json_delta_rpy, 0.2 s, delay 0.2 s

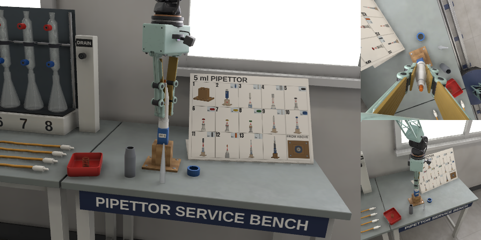R 684 470 186, 0 0 -100, -50 -86 0, 25. Base. Camera 835 -448 430, -10 95 -29, 99 12 5

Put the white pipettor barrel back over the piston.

{"arm": {"position": {"x": 0.1, "y": 0.0, "z": -0.4}, "grip": 0.29}}
